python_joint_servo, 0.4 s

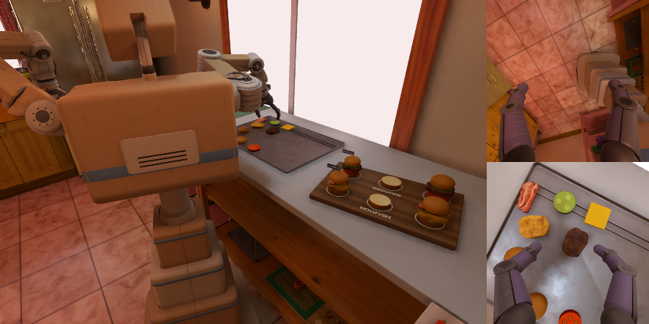R joints 105 -20 100 107 63 -8 -44, 438 -492 93, 32 -30 -90, -68 -73 0, 85, tips 0 -51 146, 0 50 146. L joints -22 136 38 115 -74 38 -124, 330 371 209, 0 0 -100, 0 -100 0, 126, tips 0 75 146, 0 -74 147. Torso joints 481. Base. Camera -811 -58 572, 85 -20 -49, -26 -97 -5
right.servo_j([1.827, -0.348, 1.737, 1.866, 1.100, -0.135, -0.771])
right.gripper.move(0.085)
right.move_thumb(0.000, -0.051, 0.146)
right.move_index(0.000, 0.050, 0.146)
left.servo_j([-0.392, 2.372, 0.656, 2.013, -1.284, 0.670, -2.169])
left.gripper.move(0.126)
left.move_thumb(0.000, 0.075, 0.146)
left.move_index(0.000, -0.074, 0.147)
torso.move(0.481)
base.move(0.000, 0.000, 0.000)

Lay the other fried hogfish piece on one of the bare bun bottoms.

right.servo_j([1.774, -0.317, 1.812, 1.588, 1.025, -0.186, -0.758])
right.move_thumb(0.000, -0.052, 0.146)
right.move_index(0.000, 0.051, 0.146)
left.servo_j([-0.390, 2.372, 0.656, 2.013, -1.285, 0.672, -2.169])
